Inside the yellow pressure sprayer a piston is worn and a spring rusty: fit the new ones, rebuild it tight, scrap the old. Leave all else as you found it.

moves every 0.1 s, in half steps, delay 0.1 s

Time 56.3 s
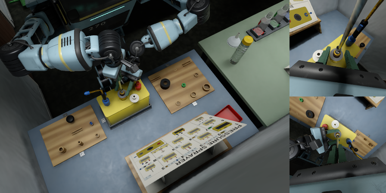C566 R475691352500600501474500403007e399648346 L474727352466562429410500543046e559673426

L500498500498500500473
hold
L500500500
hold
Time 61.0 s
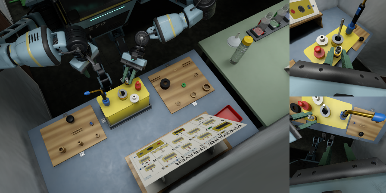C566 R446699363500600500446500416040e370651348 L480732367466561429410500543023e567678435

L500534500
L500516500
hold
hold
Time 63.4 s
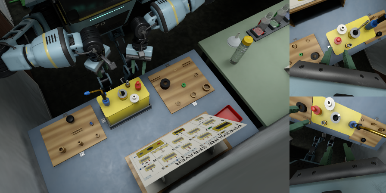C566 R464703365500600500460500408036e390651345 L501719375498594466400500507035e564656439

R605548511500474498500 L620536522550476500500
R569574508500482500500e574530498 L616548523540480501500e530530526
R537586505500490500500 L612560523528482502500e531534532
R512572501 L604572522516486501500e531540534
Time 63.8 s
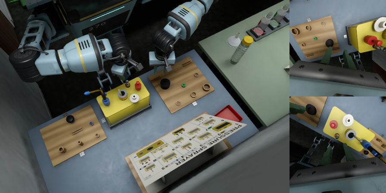C566 R480718367499600501474500404036e407657344 L526729380500600496400499492035e570663445

R502546500 L598580520508490499500e531542538
R498520500 L594582520502494498500
L594586518500494498500
L588592519500494500500
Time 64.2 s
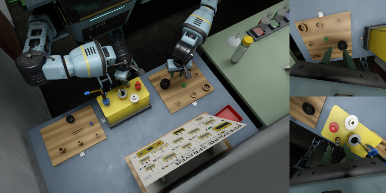C566 R480724367500600501474500403036e408660343 L547747384500600500401500486035e577672453

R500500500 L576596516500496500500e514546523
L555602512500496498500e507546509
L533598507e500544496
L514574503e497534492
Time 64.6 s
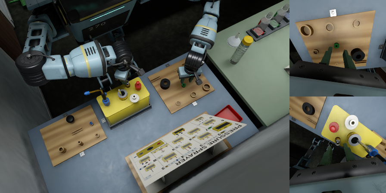C566 R481724367500600501474500403036e408660343 L559768387500600500401500483035e578683455

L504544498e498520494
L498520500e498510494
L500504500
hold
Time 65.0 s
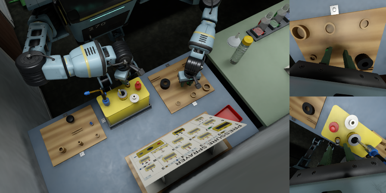C566 R481723367500600501474500403036e407659343 L560774387500600500401500483035e578685454

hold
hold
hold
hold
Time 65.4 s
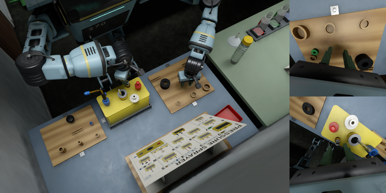C566 R480724367500600501474501403036e408660343 L560774387500600500401500483035e578686454

R502516500498500498500 L507482507
R504530498 L518468519
R502532498 L545476536
R502526500500500500477 L564498549500504500500
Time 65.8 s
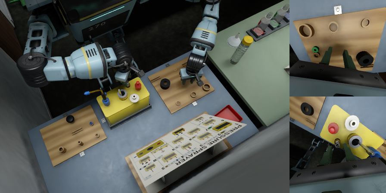C566 R481728367500600500474500403036e408662342 L564770391500600500401500483035e580683460

R502514500 L553518540500510500500
L528528522500516500500
R500500498 L511520507500512500500
hold
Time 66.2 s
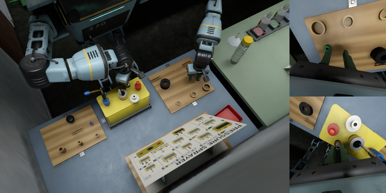C566 R481730367500600500474500403016e408663342 L572774397500600500400500491035e582686466

R500500500500498500496
hold
R500500500500500500500
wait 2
R498476500 L508484505e503488508
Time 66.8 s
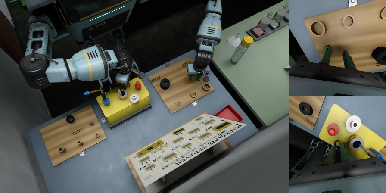C566 R481730367500600500474500403016e409663342 L572774397500600500400500492035e582686466

R492448503500502500500 L521472510500498500500e503478514
R466430507500508500500 L536478519500488500500e506488526
R435430511500514500500 L544498522500474500500e506502524
R405442512500518500500e408468504 L530516518502444502500e503510512
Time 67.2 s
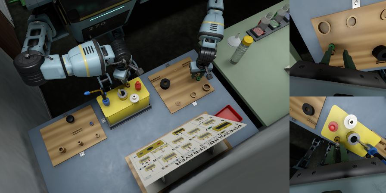C566 R476719367501600500471500404016e400657343 L578770399500600500401500485035e583684470

R388452507500522502500e390472507 L510516503500420500500e498506498
R381466492502524502500e376490510 L500518500500428500500
R382476476502524502500e371512515 L498514500500452500500
R388482461500524502500e373520522 L500506500500476500500
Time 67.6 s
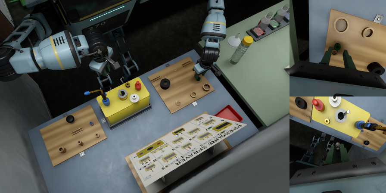C566 R453710367501600500455500410016e374654345 L580774401499600500419499441035e583685470

R402488454500520502500e386524527 L500502500500492498500
R427494462500514502500
R454496476500510500500
R479498488
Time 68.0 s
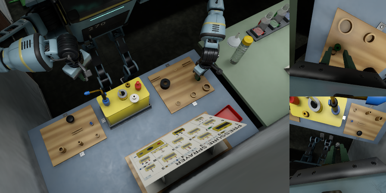C566 R434707359501600500444500417016e356659350 L580774401500600500424500435035e583685470

R494500497
R500500500500500502500
hold
L500502500
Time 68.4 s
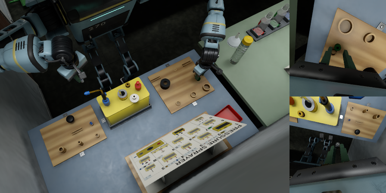C566 R432707358500600500443500418016e355659350 L580774401500600500424500435035e583685470

L502514500
L502526500500500502500
L500530500
L500526500
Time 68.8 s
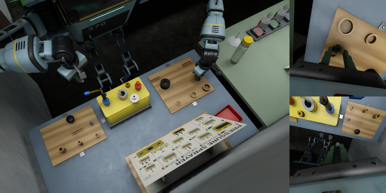C566 R432707358500600500443500418016e355659350 L580778401499600500424500435035e582687469

hold
L500504500
hold
L500500500500502500484
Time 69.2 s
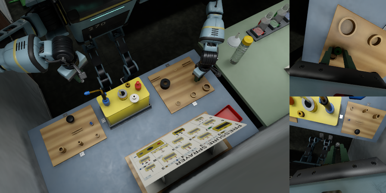C566 R432707358500600500443500418016e355659350 L580781401499600500424499435035e582688468

L500500500
hold
hold
hold
L500500500500498500494
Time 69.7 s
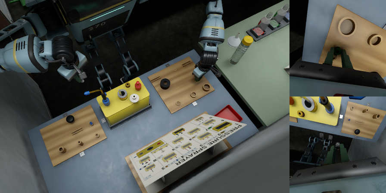C566 R432707358500600500443500418016e355659350 L580781401499600500423499436023e582688468

hold
hold
L500476500
L498448498500502500500
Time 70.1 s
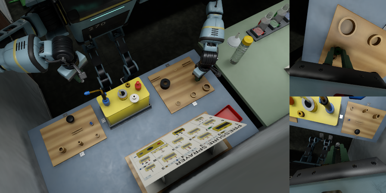C566 R432707358500600500443500418016e355659350 L580779401499600500424499436023e582688469

R500500500 L485418491500506500500e503460510
L467402487502514500500e500450504
L446400474502522500500
L429408466500528500500
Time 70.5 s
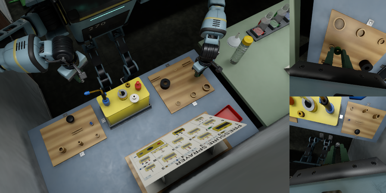C566 R432707358500600500443500418016e356659350 L574759398500600500418500443023e582678470

L421418462500532500500
L418418461500534502500
L416418459500532502500e482458449
L416418459500532500500e475456446
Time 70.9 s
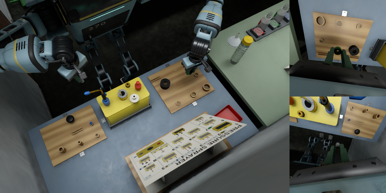C566 R432707358500600500443500418016e356659350 L556741389500600500406500465023e580671462

L418418461500532500500e474456450
L419420463500532502500e470458448
L416420459500532502500
L410428457500532500500
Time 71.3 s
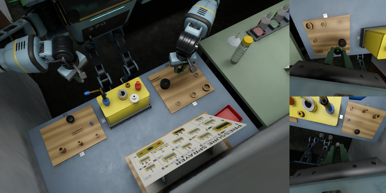C566 R432707358500600500443500418016e356659350 L539724381500600500401500488023e573662450

L408436453500528500500
L404444452500526500500e442468431
L402454450500522500500e436472431
L397462446498520500500e430480430
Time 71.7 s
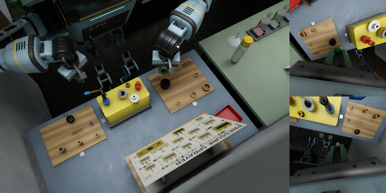C566 R432707358500600500443500418016e356659350 L518712371500600501400500508023e561655435

L397474444500516502500e422484430
L395482442500514502500
L393488443498512500500
L393492443498510500500
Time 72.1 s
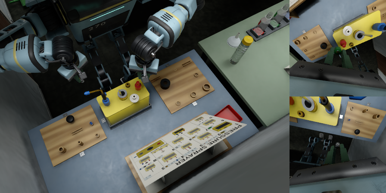C566 R432707358500600500443500418016e356659350 L495707359500600501402499519023e542653420

L399494446498510500500e401506446
L410496451498510500500e404504458
L435494463498506500500
L458496477500504500500
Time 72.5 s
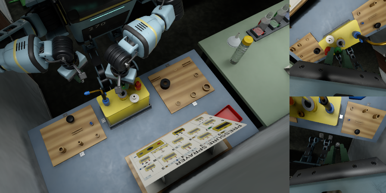C566 R432707358500600500443500418016e356660350 L476706349500600501403500525023e523655410

L481498490
Le498510496
hold
hold
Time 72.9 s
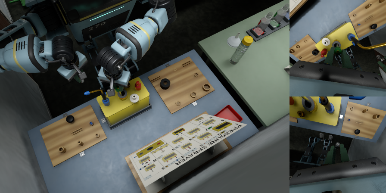C566 R432707358500600500443500418016e356659350 L474706347500600501403500526023e520656409

hold
hold
hold
L499512506498500500500
L499524512
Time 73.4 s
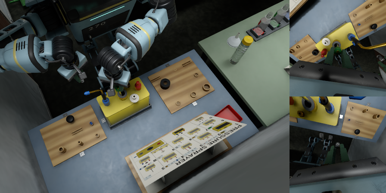C566 R432707358500600500443500418016e355659350 L473707348500600500403500526023e521657409

L501526514
L501518510
L500514506
L500510502
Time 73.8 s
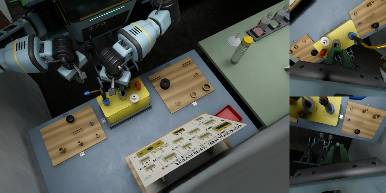C566 R432707358500600500443500418016e355659350 L474711350500600500403500526023e524658409

L500510500
L500510500
L500512500
L500510500
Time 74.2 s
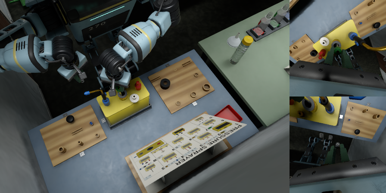C566 R432707358500600500443500418016e355659350 L474713350500600500403500526023e524659409

L500506500
hold
hold
L504524500
L508548499e508516497
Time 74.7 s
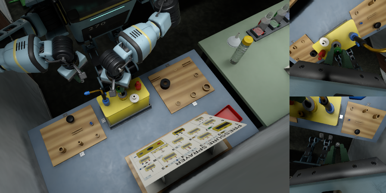C566 R432707358500600500443500418016e356659350 L474714350500600500403500526023e525661409

L510564501
L508566503
L506554503
L504536502
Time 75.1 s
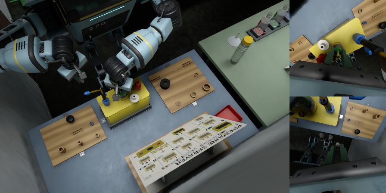C566 R432707358500600500443500418016e356659350 L475728350500600500403500526023e527667408

L502518500
hold
hold
L502504498
L502502498500500498514
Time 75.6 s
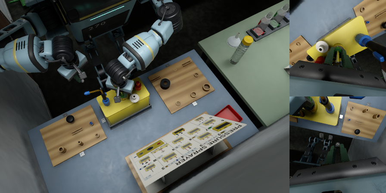C566 R432707358500600500443500418016e355659350 L476730351499600500403499526023e528668408

hold
L500500498
hold
L500494500
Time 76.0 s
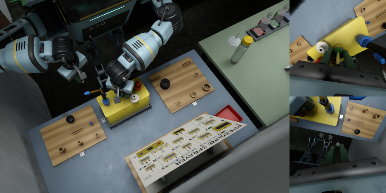C566 R432707358500600500443500418016e356659350 L476731350500600499403500526037e527668408

L500476500
L500454498
L500426496e493460509
L502408498e489452509
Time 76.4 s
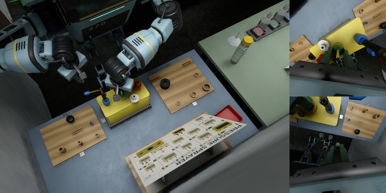C566 R432707358500600500443500418016e356659350 L476721350500600499403500526037e526663409

L505420512500494500500e503454516
L509450531500486500500e524466520
L519482563502474500500e553474532
L525504582502466502500e569480538
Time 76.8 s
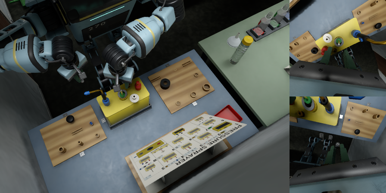C566 R432707358500600500443500418016e355659350 L478709357500600499401500516037e531655413

L522534570500470502500
L514560547500480500500
L506584522
L502590506e507540489
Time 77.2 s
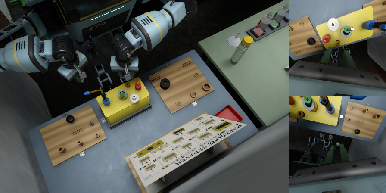C566 R432707358500600500443500418016e355659350 L481721368500600499400500500037e541657417

L500572500e501532490
L500546500e500518494
L500520500e500512496
Le500506498
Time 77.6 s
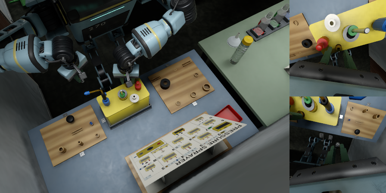C566 R432707358500600500443500418016e356659350 L481732368500600499400500500037e541662415

hold
L500500500
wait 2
L498512500
L496524502502498500500
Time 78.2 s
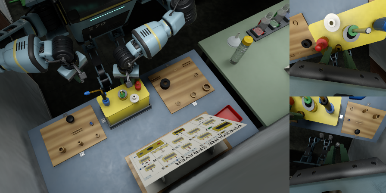C566 R432707358500600500443500418016e356659350 L481732368500600499400500500037e541663415

L496526502
L498520500
L498512500
hold
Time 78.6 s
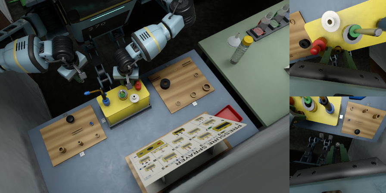C566 R432707358500600500443500418016e356659350 L481737368500600500400500499037e540666414

hold
L500500500500500500481
hold
hold
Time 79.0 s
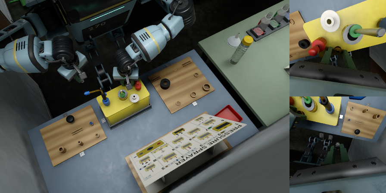C566 R432707358500600500443500418016e356659350 L481737368500600500400500499023e540666414

hold
hold
hold
L502480498500500500496
L502456496
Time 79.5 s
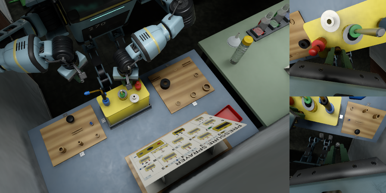C566 R432707358500600500443500418016e356660350 L481736368500600500400500500021e540665414

L502424496e497454512
L500402498
L498394498500502500500
L497408492500504500500
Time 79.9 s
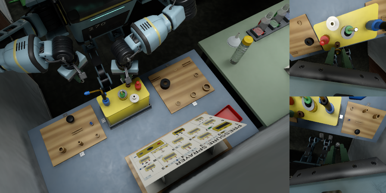C566 R432707358500600500443500418016e356660350 L481717367500600500400500500021e540655417

L491438467500512500500
L483468439500520500500
L477494420500528500500
L477504416500530500500e427518466
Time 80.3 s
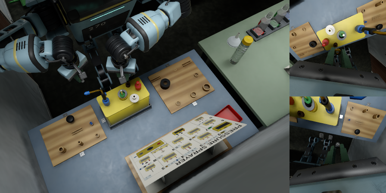C566 R432707358500600500443500418016e356659350 L478708356500600501401500514021e530655413

L483506435498522500500e438512473
L489504461498514500500e463510487
L497502482e483508493
L500500494e496504498
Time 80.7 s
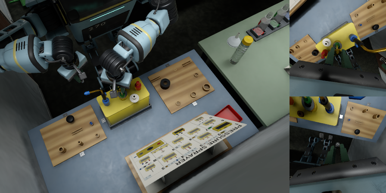C566 R432707358500600500443500418016e356659350 L475709346500600501403499525021e521658409

hold
hold
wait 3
L503512508498500498500
L505524516498502498500
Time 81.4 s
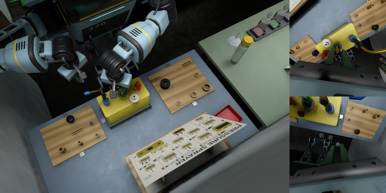C566 R432707358500600500443500418016e356659350 L475709346500600500403500525021e522658409

L505522514
L502512506
L500510500
L498510500
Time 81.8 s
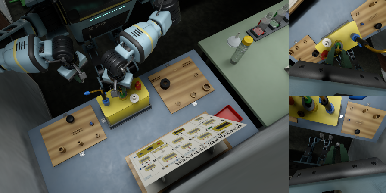C566 R432707358500600500443500418016e356659350 L476713349500600499404501526021e524659409

L498512500
L500510500
L502506500
hold
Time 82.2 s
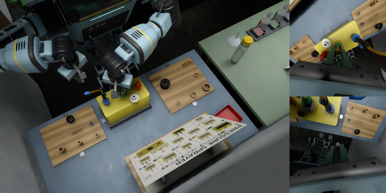C566 R432707358500600500443500418016e356659350 L476715349500600500404500526021e525660409

L500500500
hold
L498504500
L500520502
L500538504
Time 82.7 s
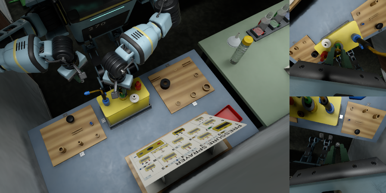C566 R432707358500600500443500418016e356659350 L476716349500600499403500526021e525661409

L500552506
L499556506e506522496
L498544504e504516498
L500528500e500508498
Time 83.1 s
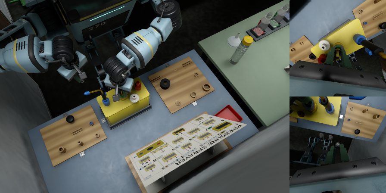C566 R432707358500600500443500418016e356659350 L476727350500600500403500526021e526666408

L500514500e500506498
hold
hold
L500502500
L500500500500500500517
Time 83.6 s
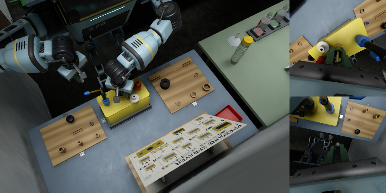C566 R432707358500600500443500418016e356660350 L476729350500600499403500526021e526666408

hold
hold
hold
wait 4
L500496500
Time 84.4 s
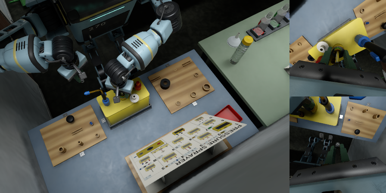C566 R432707358500600500443500418016e356660350 L476729350500600499403500526038e526666408

L500476498
L502452496
L501428494
R504500500 L508418497
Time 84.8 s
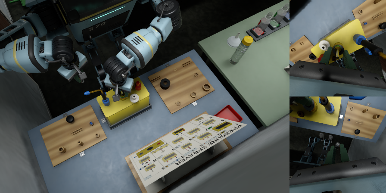C566 R432707358500600500443500418016e356660350 L476720349500600499403500526038e526662409

R524494500500496500500 L527438516494504500500e534460525
R552486502500490500500 L553470538490508503518e580470544
R589478503500484500500 L579488556486512505500e611482561
R614476501500478500500 L592494567485514507500e625496576
